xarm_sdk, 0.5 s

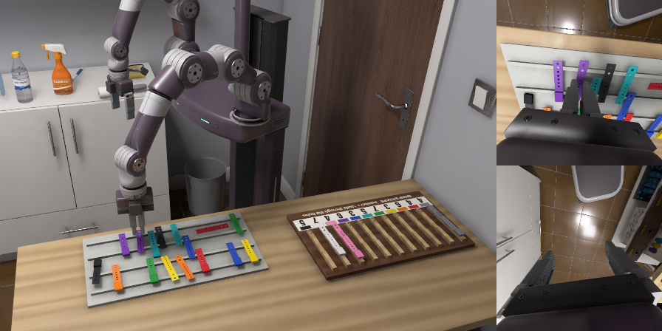R 309 -203 178, 0 0 -100, 0 100 0, 94. L 530 264 57, 0 1 -100, -89 46 0, 11. Base. Camera 1026 1266 950, -57 -63 -53, -76 65 3
right.set_servo_cartesian([308.6, -202.8, 177.9, -179.8, 0.3, 180.0])
right.set_gripper_position(850)
left.set_servo_cartesian([530.0, 264.4, 57.1, 179.8, 0.4, -117.1])
left.set_gripper_position(97)
base.move(0.0, 0.0, 0.0)

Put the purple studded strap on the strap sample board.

right.set_servo_cartesian([308.3, -202.4, 178.0, -179.8, 0.3, 180.0])
left.set_servo_cartesian([531.2, 264.7, 53.1, 180.2, 0.5, -117.2])
